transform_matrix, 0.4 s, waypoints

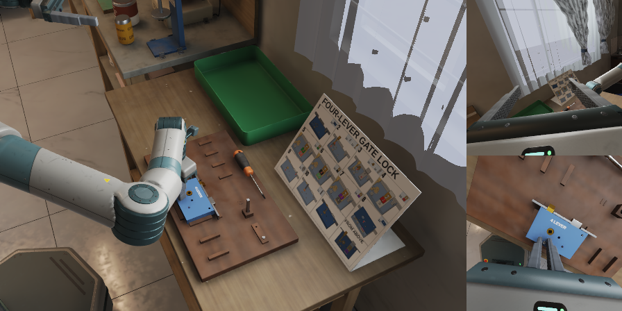R 476 -433 57, 0 1 -100, -3 -100 -1, 13. L 557 -101 512, 56 -83 -7, -83 -55 -12, 128. Base. Camera -51 -1135 1125, 51 47 -72, 67 -74 0
right matrix: 1.000 -0.030 0.001 0.476 -0.030 -1.000 0.008 -0.433 0.000 -0.008 -1.000 0.057; gripper: 0.013
left matrix: -0.057 -0.828 0.558 0.557 -0.128 -0.548 -0.826 -0.101 0.990 -0.119 -0.074 0.512; gripper: 0.128
base: 0.000 0.000 0.000

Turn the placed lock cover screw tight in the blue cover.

right matrix: 0.880 0.475 -0.002 0.476 0.475 -0.880 0.008 -0.434 0.003 -0.008 -1.000 0.057
left matrix: -0.056 -0.828 0.558 0.557 -0.128 -0.548 -0.826 -0.101 0.990 -0.118 -0.075 0.512
